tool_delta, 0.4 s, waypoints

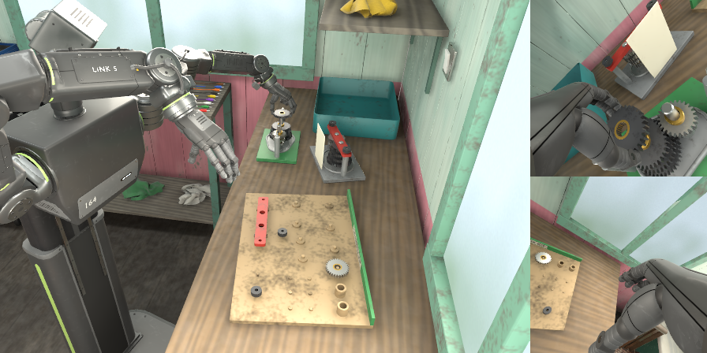R -99 466 700, 0 100 0, 89 0 -46, 81, tips 13 -10 103, 18 89 104, 3 90 105, -11 90 102, -24 88 86. L 67 747 1485, 0 100 0, -99 0 14, 54, tips 12 -6 104, 20 -73 106, 6 -72 106, -9 -36 47, -18 -35 43. Base. Camera 883, 0 57 82, 100 0 0

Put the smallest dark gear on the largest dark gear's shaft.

R500500500 L499500500500499500484t504458488i498520497m500522493r500501499l500500500 B500500500
